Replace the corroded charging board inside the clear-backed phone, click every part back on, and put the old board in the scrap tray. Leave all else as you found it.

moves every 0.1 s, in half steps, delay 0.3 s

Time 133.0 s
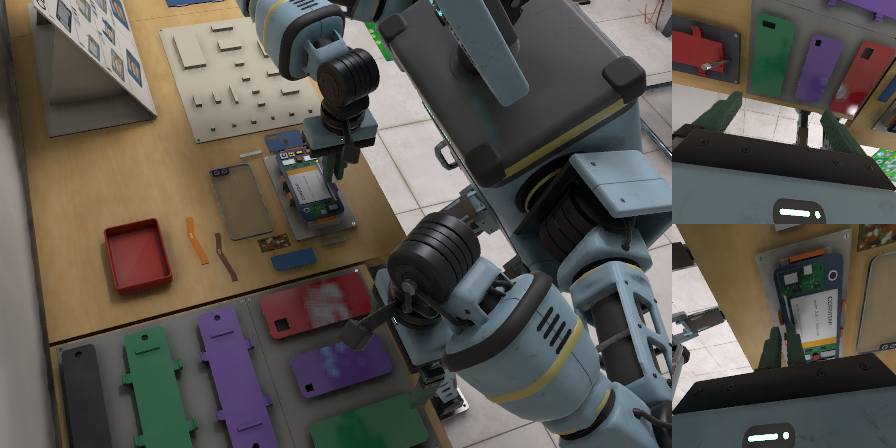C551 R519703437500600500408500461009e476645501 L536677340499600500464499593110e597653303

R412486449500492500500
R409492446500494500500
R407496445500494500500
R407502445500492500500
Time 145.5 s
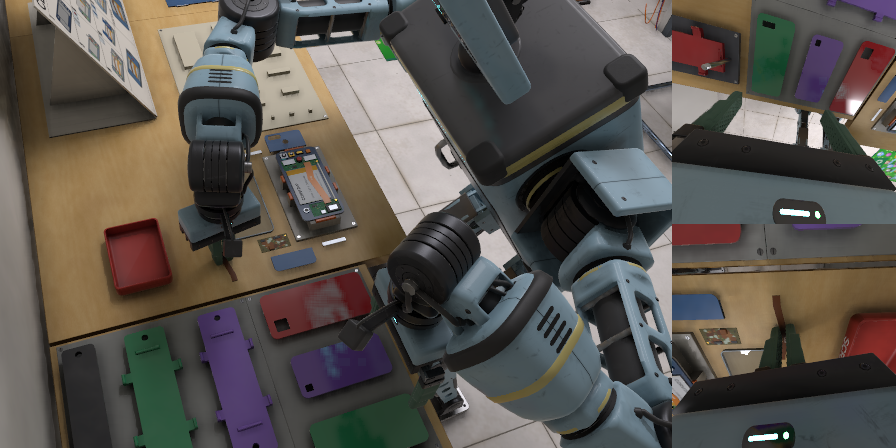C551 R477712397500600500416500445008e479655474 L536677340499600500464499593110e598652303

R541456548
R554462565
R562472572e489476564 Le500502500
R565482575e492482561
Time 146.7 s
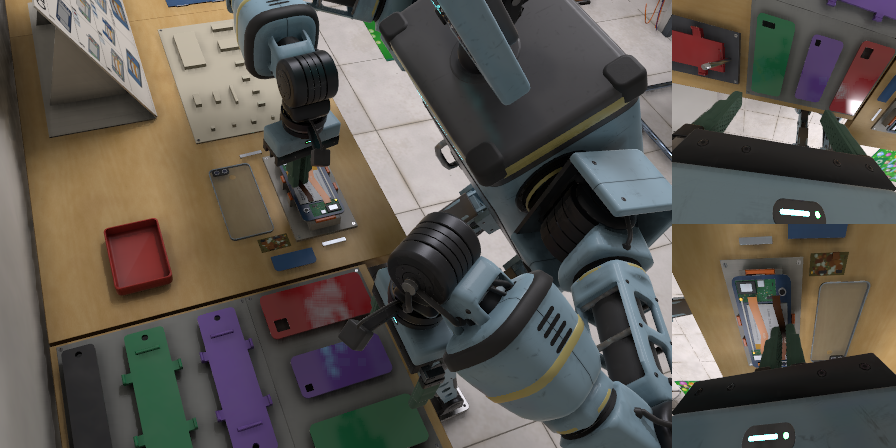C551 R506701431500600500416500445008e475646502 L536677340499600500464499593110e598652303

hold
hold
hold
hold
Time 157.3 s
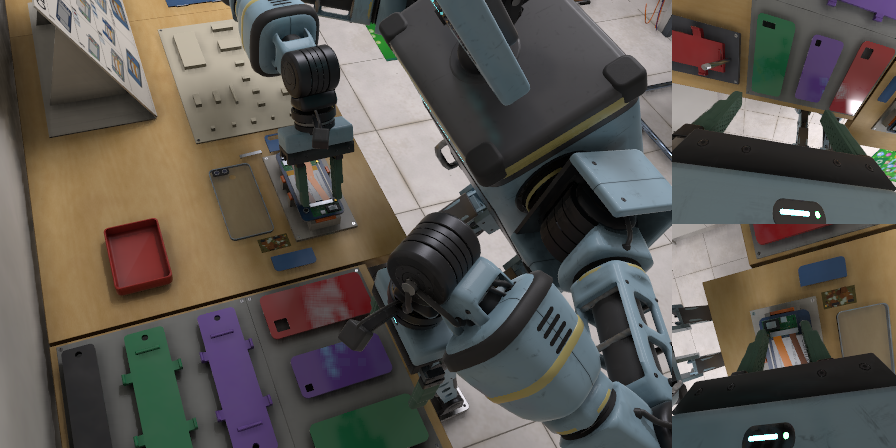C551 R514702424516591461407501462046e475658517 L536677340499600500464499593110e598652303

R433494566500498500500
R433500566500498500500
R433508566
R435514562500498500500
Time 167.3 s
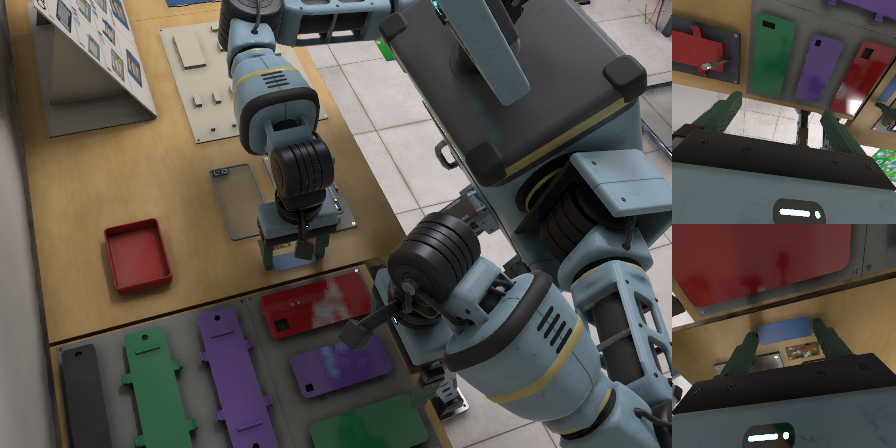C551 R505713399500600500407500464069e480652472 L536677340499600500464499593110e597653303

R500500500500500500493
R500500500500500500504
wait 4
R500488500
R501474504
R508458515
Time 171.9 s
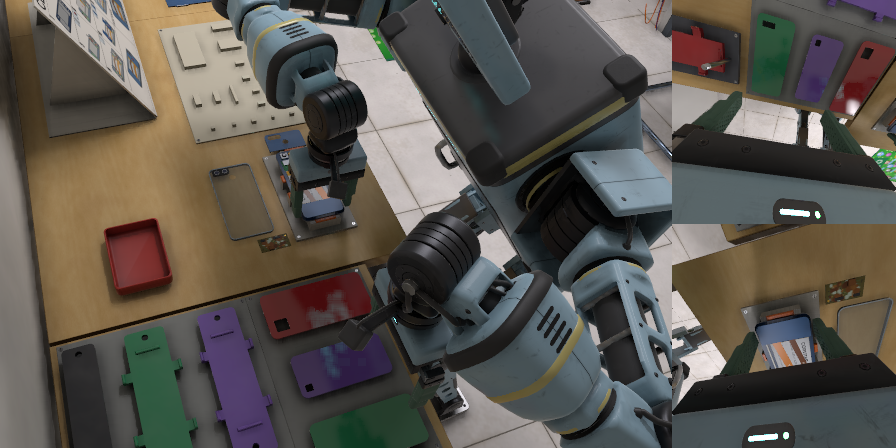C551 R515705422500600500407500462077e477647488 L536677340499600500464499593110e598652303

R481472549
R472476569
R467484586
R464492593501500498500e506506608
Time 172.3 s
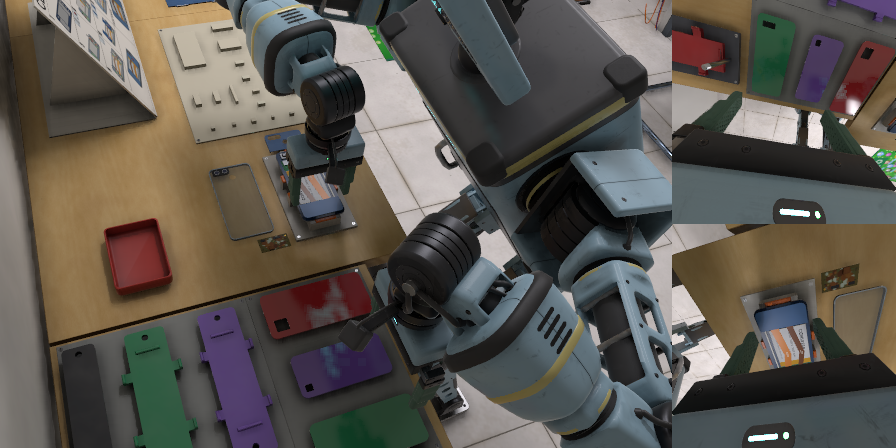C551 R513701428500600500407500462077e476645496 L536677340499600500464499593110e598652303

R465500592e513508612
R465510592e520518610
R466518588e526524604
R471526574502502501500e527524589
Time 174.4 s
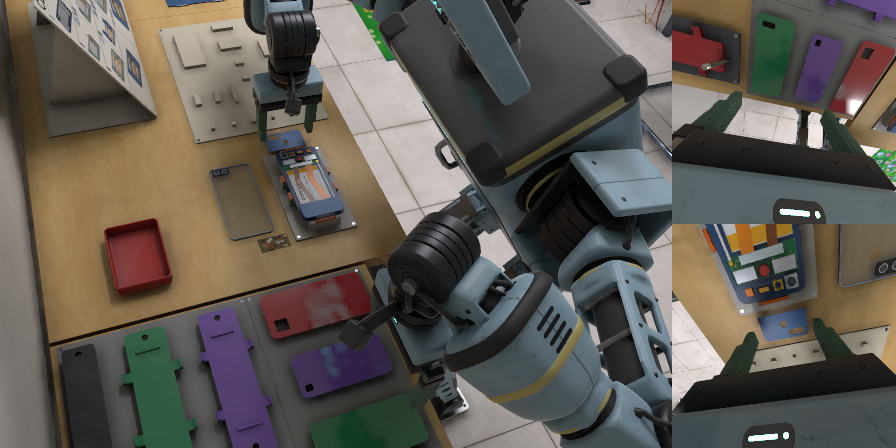C551 R498709465500600500407500463077e483655540 L536677340499600500464499593110e598652303

R500506500
hold
R500500500500502500500
R500500500500502500486
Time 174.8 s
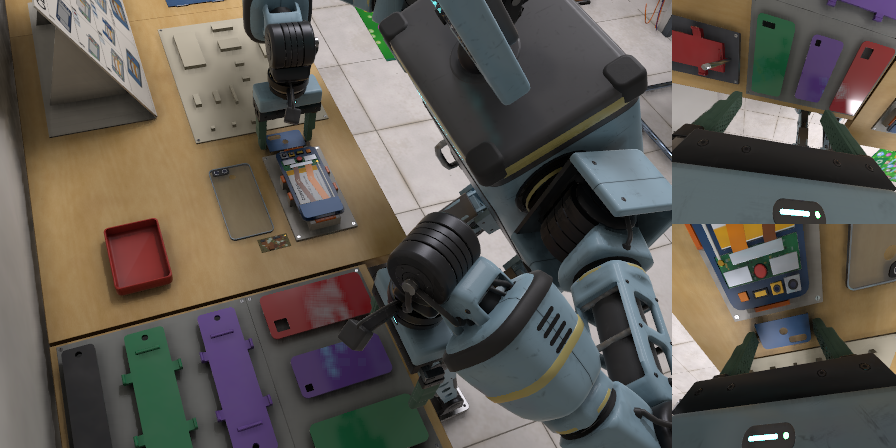C551 R498713465500600500407500463077e483657540 L536677340499600500464499593110e598652303

hold
hold
hold
hold
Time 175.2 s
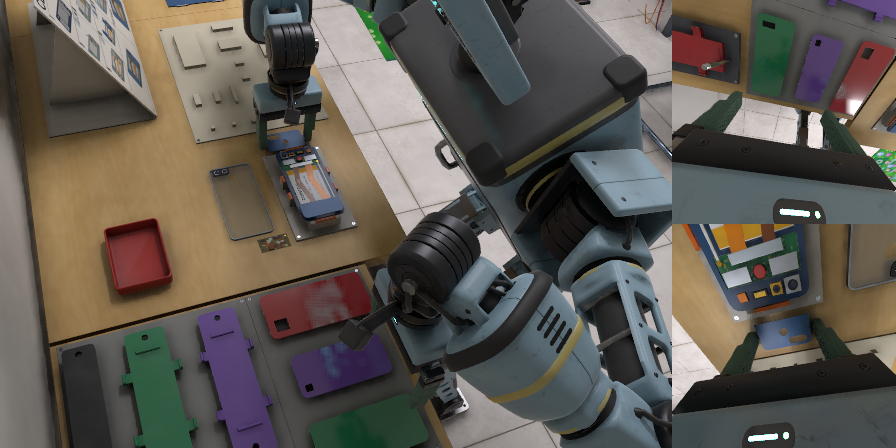C551 R498713465500600500407500464070e483657540 L536677340499600500464499593110e598652303

hold
R500490500
R501480498
R503464491500498500500
R509452480e493468478 Le500500500
R516450459e484460454
R522456440500498500500
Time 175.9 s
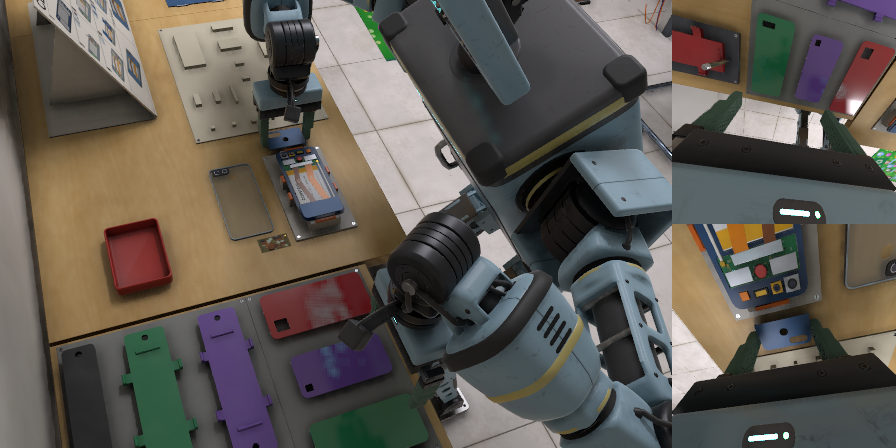C551 R498708464500600500407500463070e483655539 L536677340499600500464499593110e598652303

R524478434
R521502444
R514514465
R507516485
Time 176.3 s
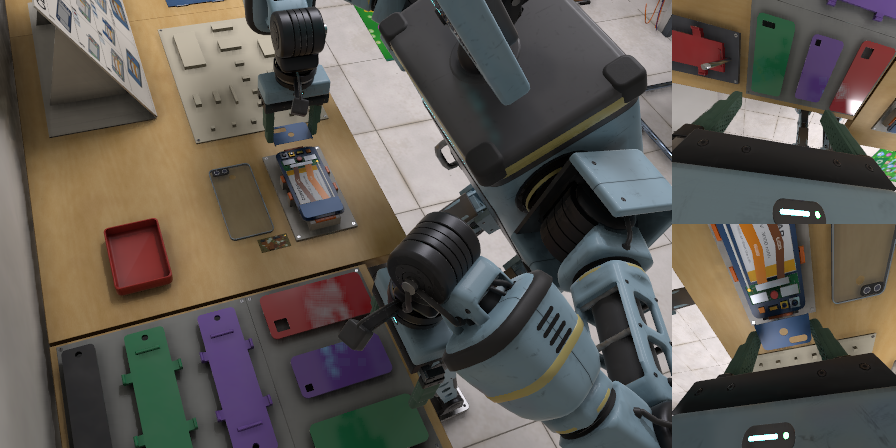C551 R502700453500600501407500462070e478648526 L536677340499600500464499593110e597653303

R501512496
hold
R500502500
hold
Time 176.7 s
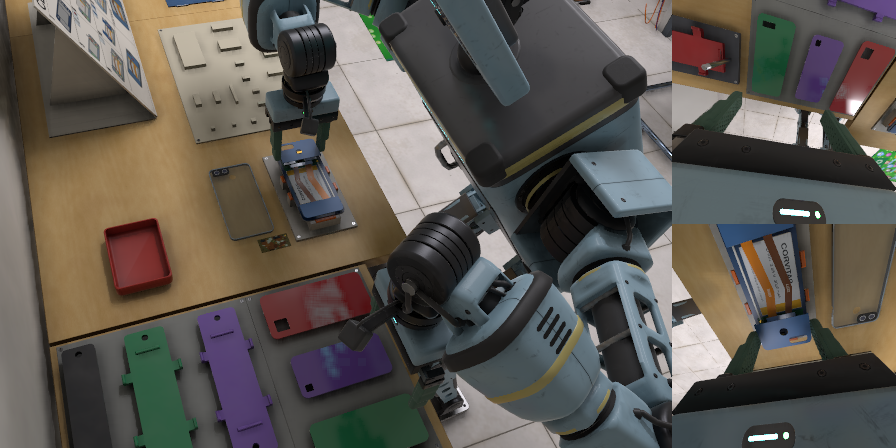C551 R504703448500600500407500462070e477649520 L536677340499600500464499593110e597653303

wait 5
R500508500
R502514501
R502512501
R500508500
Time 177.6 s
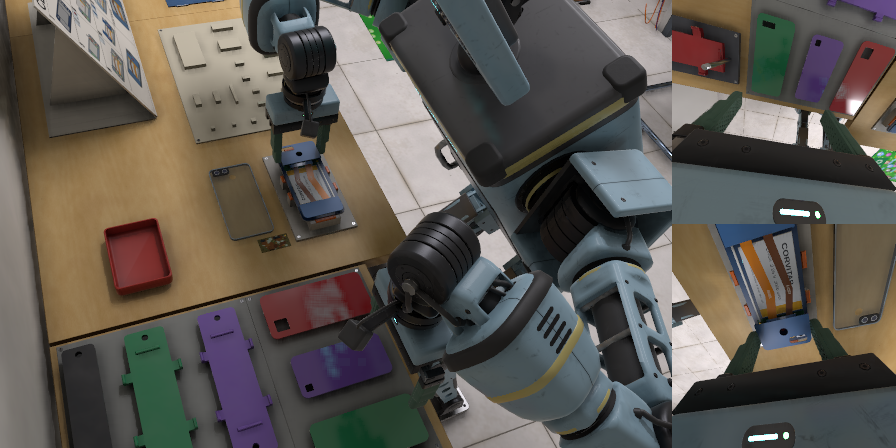C551 R504703448500600500407500462070e477649520 L536677340499600500464499593110e597653303

R500506500
R500506500499500502500
hold
R500504500
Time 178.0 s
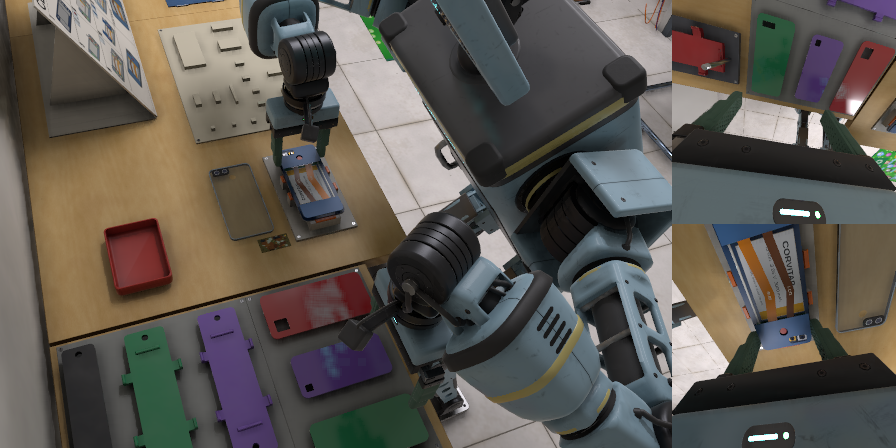C551 R505706448500600500407500462070e476651520 L536677340499600500464499593110e597653303

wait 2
R500502500
R500500500500500500514
R500500500500500500507
hold
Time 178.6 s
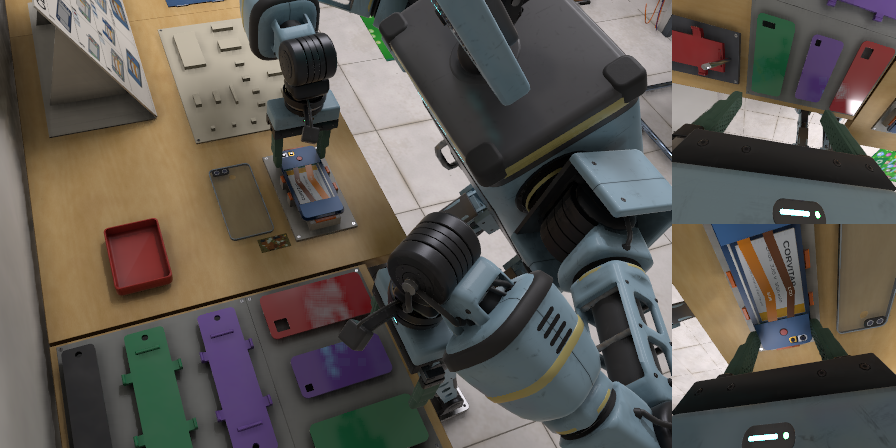C551 R505706448500600500407500462070e476651520 L536677340499600500464499593110e597653303

hold
hold
hold
hold
hold
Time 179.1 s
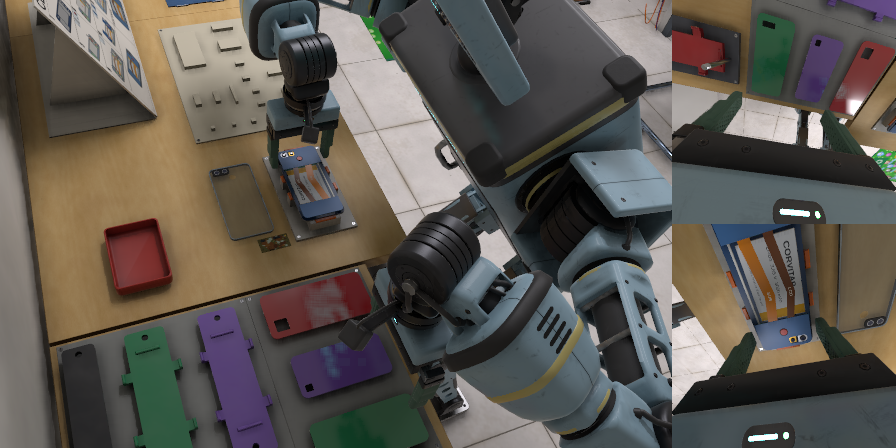C551 R505706448500600500407500462084e476651520 L536677340499600500464499593110e597653303

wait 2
R498498499
R497488497
R494478494
R480472483
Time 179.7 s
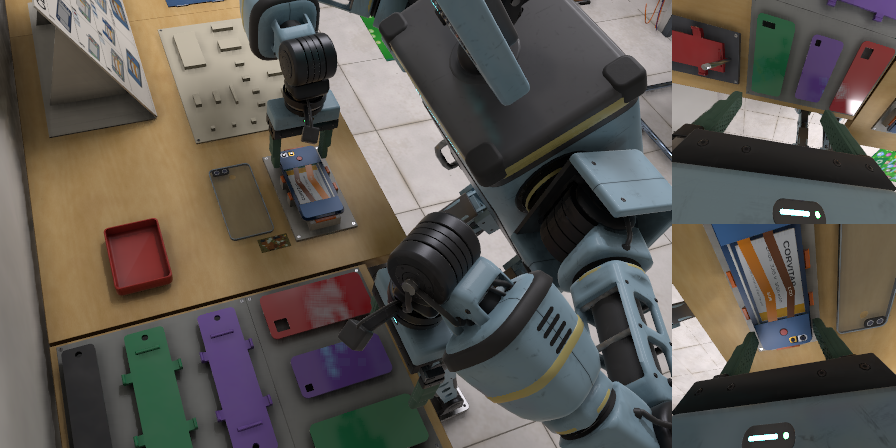C551 R505706448500600500407500462077e476651520 L536677340499600500464499593110e597653303

R465470471500500500506e500482481
R449478457e498482476
R436488447
R431502443
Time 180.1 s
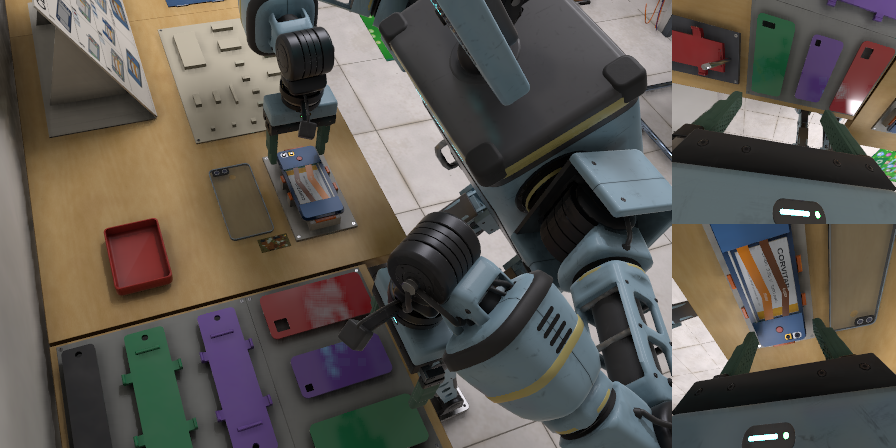C551 R500700444500600500407500463077e476648518 L536677340499600500464499593110e597653303

R433514443
R442528453
R459536465
R477532482
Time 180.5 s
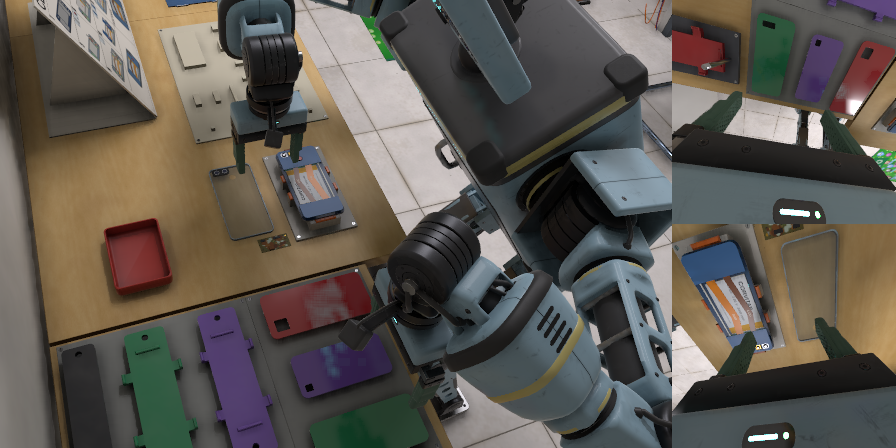C551 R488699434500600500407500462083e475648508 L536677340499600500464500593110e598652303

R492522493
R499512497
R500506500
R500504500
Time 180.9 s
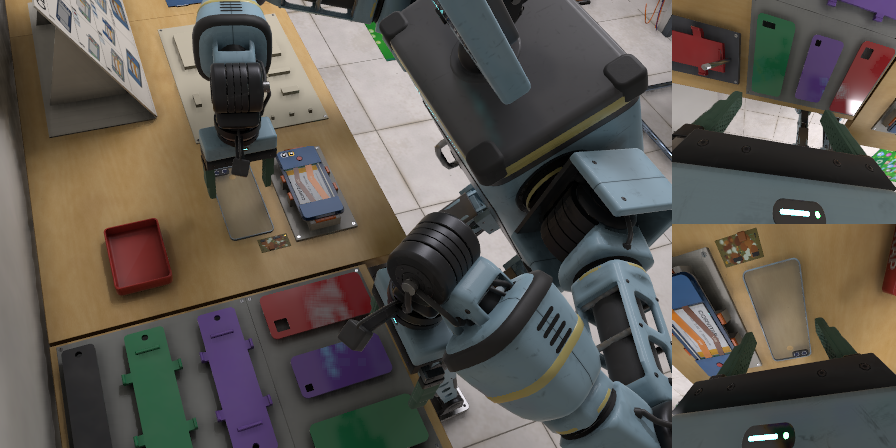C551 R480706427500600500407500462083e474652504 L536677340499600500464499593110e598652303

hold
hold
hold
hold
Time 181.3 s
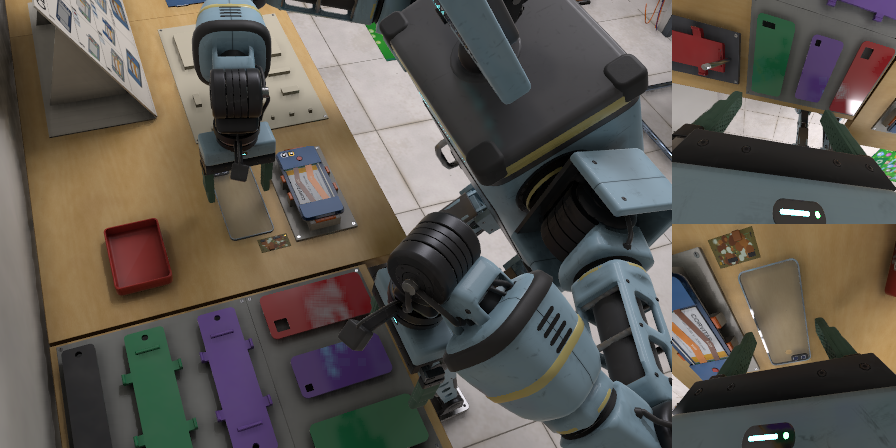C551 R480707427500600500407500462083e474653504 L536677340499600500464499593110e598652303

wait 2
R503512503501502498500
R505524504
R503524503
R502518501
R500512500
R500506500
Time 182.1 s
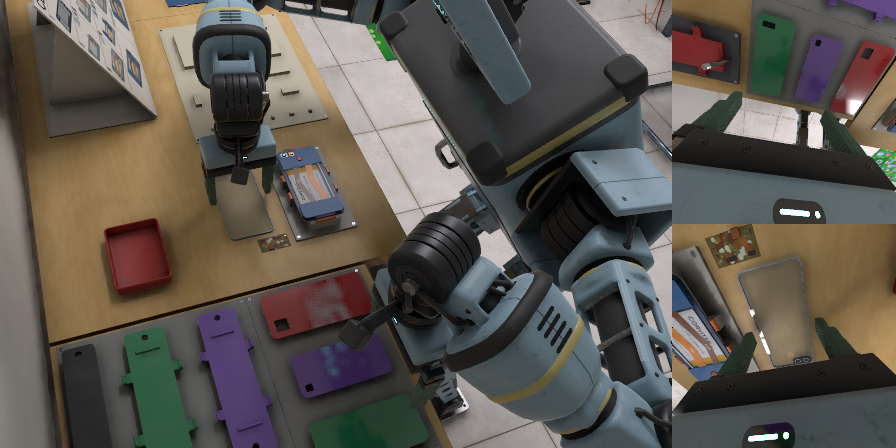C551 R481711428500600500407500463083e474655504 L536677340499600500464499593110e598652303

hold
R500500500498500499485
R500500500
R500500500500500500500
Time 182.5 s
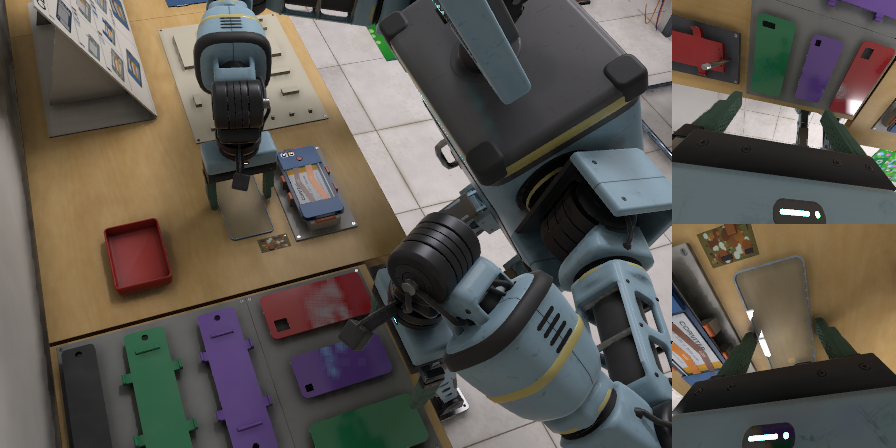C551 R481713428500600500407500463083e474656504 L536677340499600500464499593110e598652303

hold
hold
hold
R502492501
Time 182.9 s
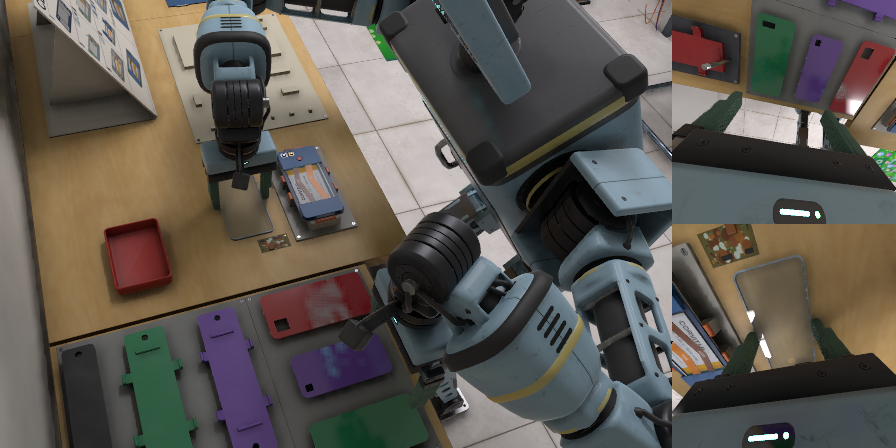C551 R481713428501600500407500463074e474656505 L536677340499600500464499593110e598652303

R504480501
R513464504
R527454507e503468503
R549454512
R570460517
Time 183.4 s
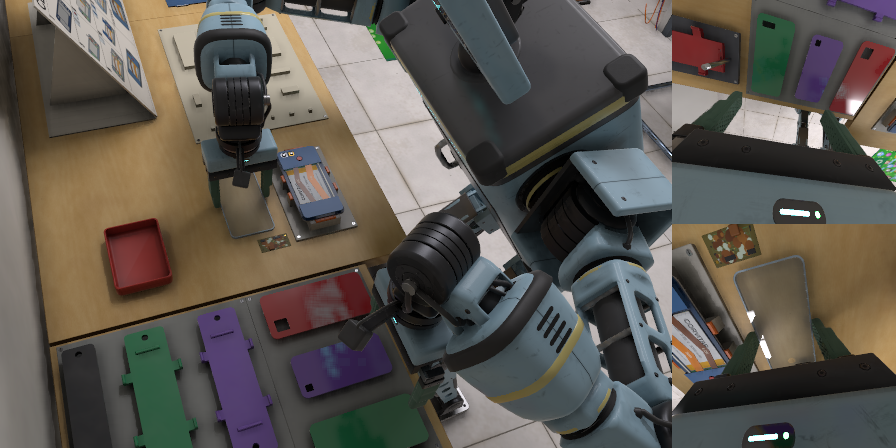C551 R482709428501600500407500463074e474654505 L536677340499600500464499593110e598652303

R581472521
R583484522500498500500
R575500521
R560510516e502490494
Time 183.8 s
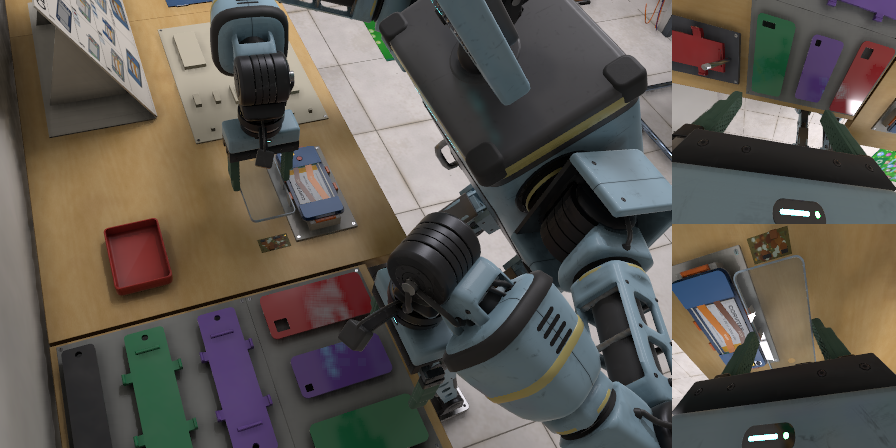C551 R496700432500600500407500463074e475648506 L536677340499600500464499593110e597652303

R539514509e500498494
R520512505e499502497
R506510502e499508497
R500506500e500502500
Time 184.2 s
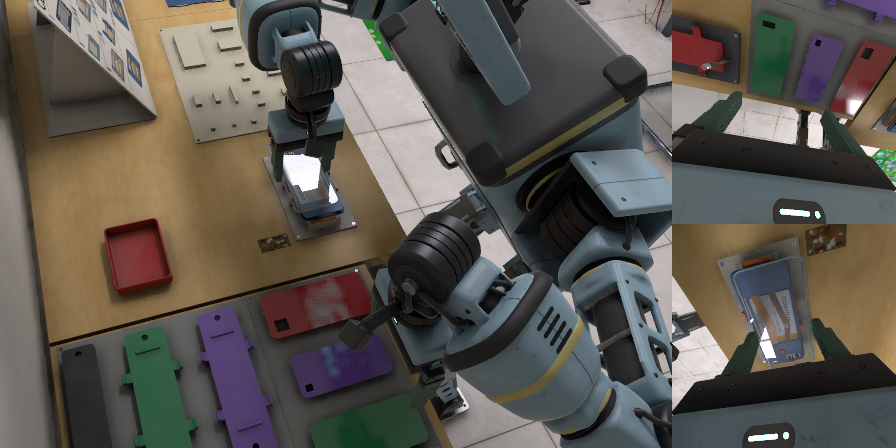C551 R508701435500600500407500462074e475646505 L536677340499600500464499593110e597653303

Re501500498
hold
hold
R500502500
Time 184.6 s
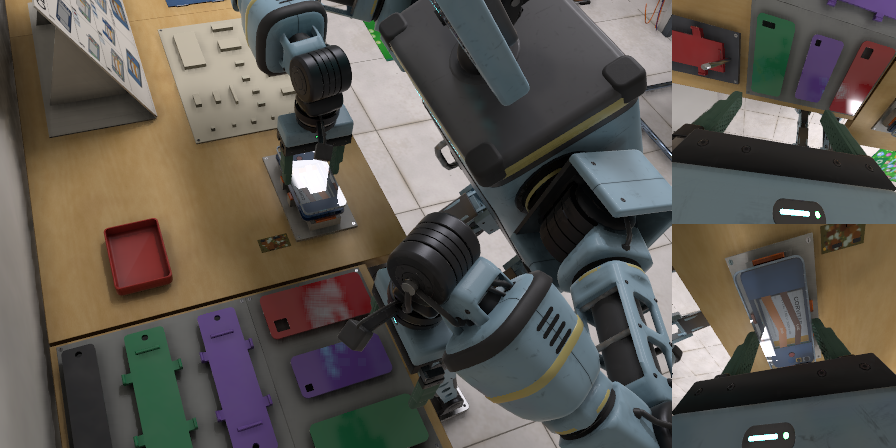C551 R510702436500600500407500462074e475647505 L536677340499600500464499593110e597653303

hold
hold
hold
R498506499
R499514497
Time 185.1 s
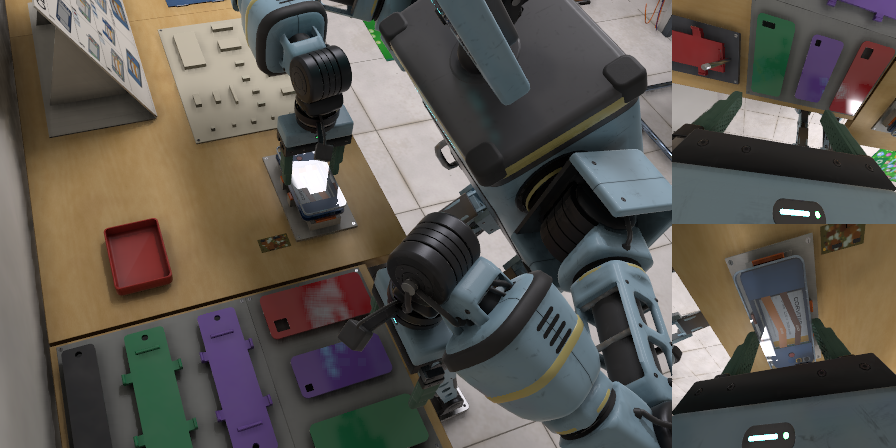C551 R510703436500600500407500462074e475647505 L536677340499600500464499593110e597653303

R501514498
R500508500501500503500
R500506500
R500508500500500500500
hold
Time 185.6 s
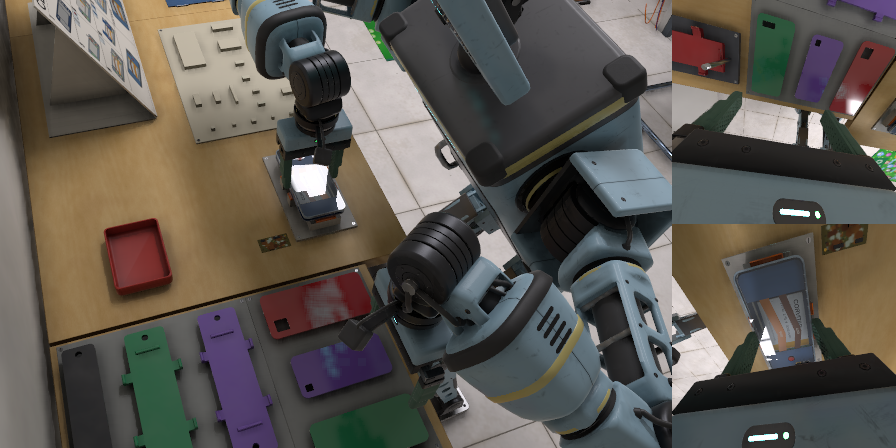C551 R510705435500600500407500462074e475648504 L536677340499600500464499593110e597652303

hold
hold
R500506500
R500508500
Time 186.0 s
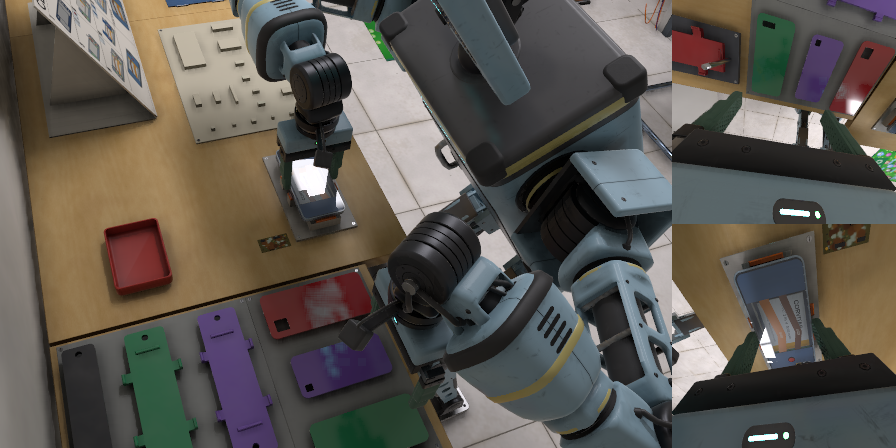C551 R510705435500600501407500462074e475648504 L536677340499600500464499593110e597652303

hold
hold
R500504500
R500500500
hold
R500500500
hold
R500500500
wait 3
R500498500
R500492500
R500486500
R500488500
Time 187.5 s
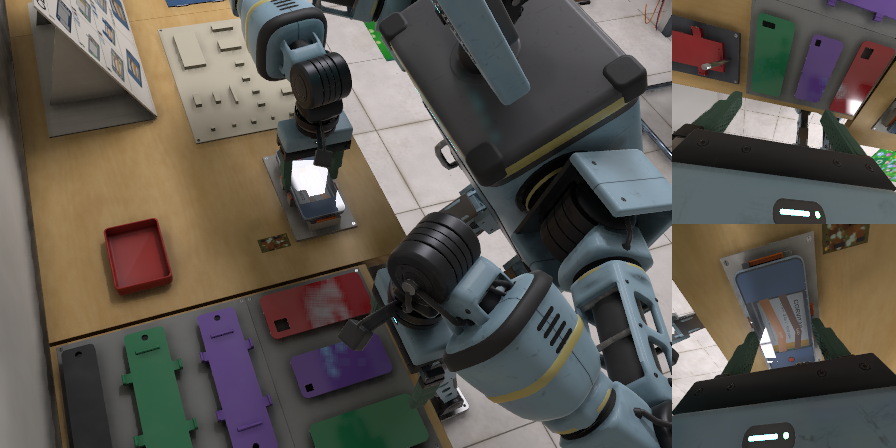C551 R510705436500600500407500462074e475648504 L536677340499600500464499593110e597652303

R500492500
hold
hold
hold
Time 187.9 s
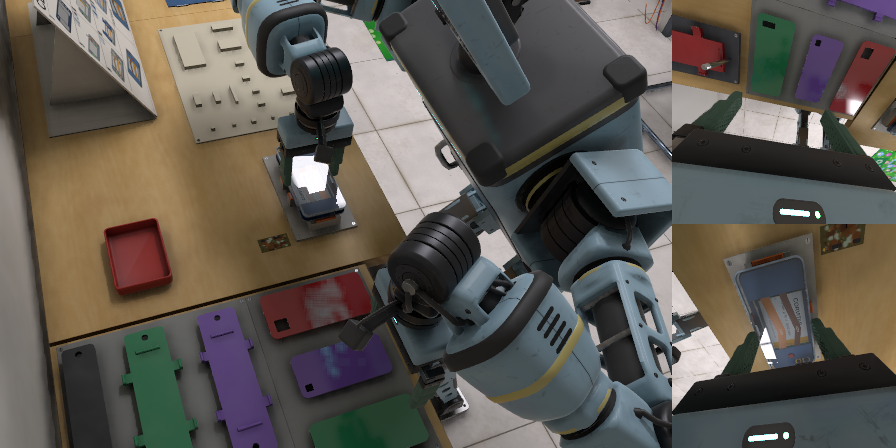C551 R510703436500600500407500462074e475647504 L536677340499600500464499593110e597652303

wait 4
R500506500
R500514500498500499500
R500514500
R499510502
R500506500
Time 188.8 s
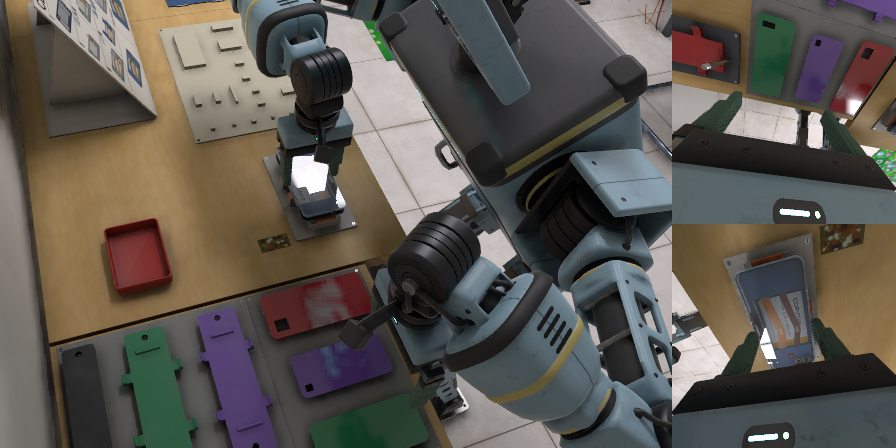C551 R510704435500600500407500462074e475648505 L536677340499600500464499593110e597652303

R500506500
hold
R500504500
hold
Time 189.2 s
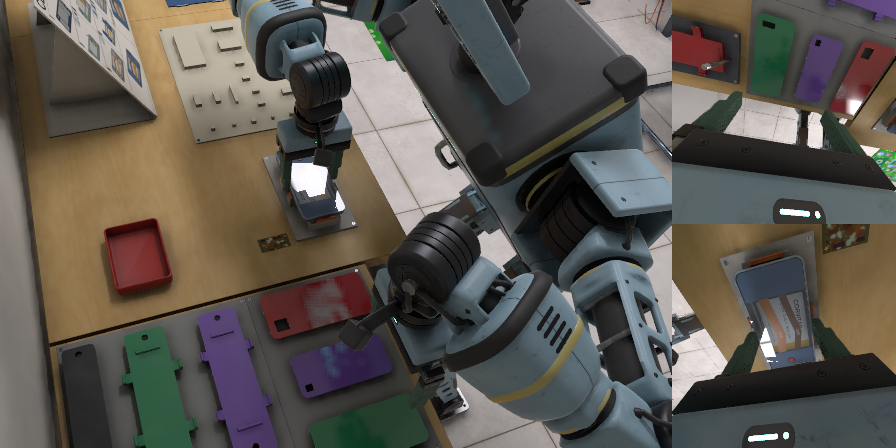C551 R510705435500600499407500462074e475649505 L536677340499600500464499593110e597652303

hold
R500500500
R500500500500500500514
R498500499500500500509
hold
R500498500
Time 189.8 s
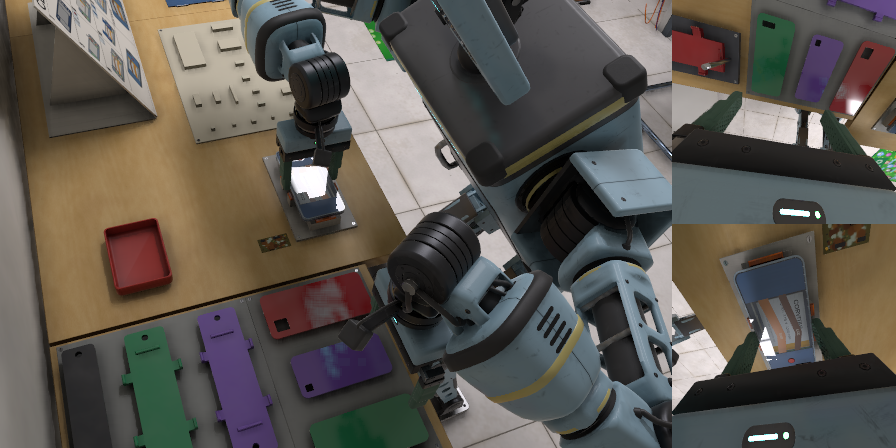C551 R510706435501600499407500462082e475649505 L536677340499600500464499593110e597653303

hold
hold
R500498500
R499488497
